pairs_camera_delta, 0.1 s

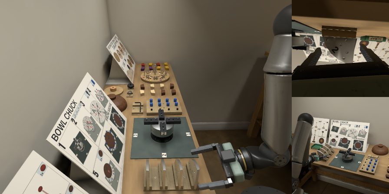R 170 230 591, -93 28 23, 0 63 -78, 110. Base. Camera 556, -2 -87 -50

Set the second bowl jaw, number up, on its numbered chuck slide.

position x=-7 y=+8 z=+7 rotation rx=+0.1 ry=-1.5 rz=+0.7 | base forward=+0 left=+0 turn_left=+0.0
